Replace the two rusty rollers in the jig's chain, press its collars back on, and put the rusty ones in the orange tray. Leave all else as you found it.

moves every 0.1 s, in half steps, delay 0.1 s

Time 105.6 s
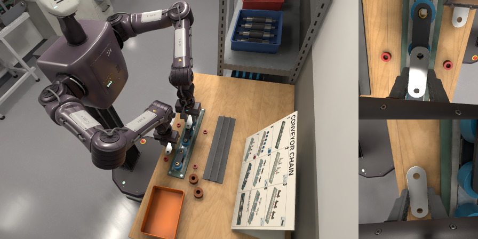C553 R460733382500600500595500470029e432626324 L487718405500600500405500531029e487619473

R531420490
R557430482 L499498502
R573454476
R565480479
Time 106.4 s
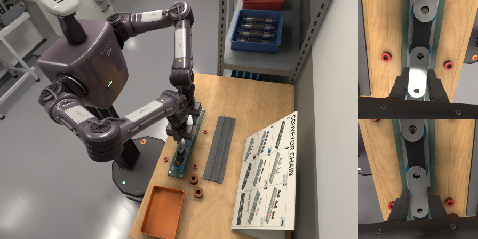C553 R478718375500600500595500470029e433619325 L487718405500600500405500531029e487619473

hold
R499506502 L499504502
R499512502 L499512502
R497516501 L499518502
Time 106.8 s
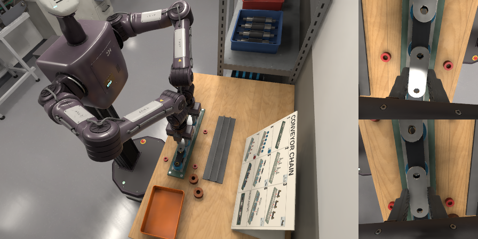C553 R478719375500600500595500470029e433620325 L487719405500600500405500531029e487620473

R497518501 L497518501
R497518503 L497518503
R497516501 L497516503
R500510500 L497510501
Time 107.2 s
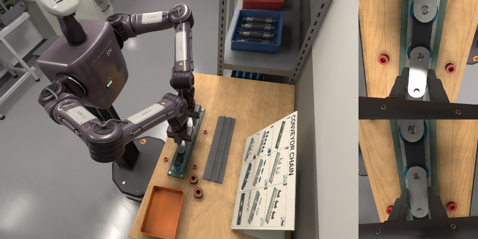C553 R478723376500600500595500470029e434622326 L487723406500600500405500531029e487622472

hold
hold
R497500501 L497500501
R497498501500502500514 L497498501500500500515
